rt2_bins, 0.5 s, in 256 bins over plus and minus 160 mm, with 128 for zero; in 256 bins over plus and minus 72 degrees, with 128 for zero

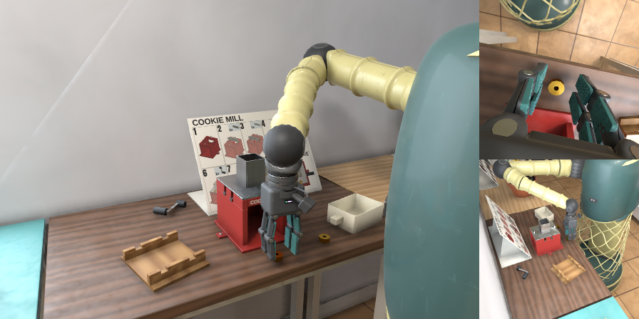R 415 -32 49, 0 1 -100, 59 81 1, 46. Base. Camera 116 598 469, 52 -80 -30, -84 -54 -1

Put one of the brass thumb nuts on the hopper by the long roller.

0 128 127 109 128 128 127 151 128 128 128
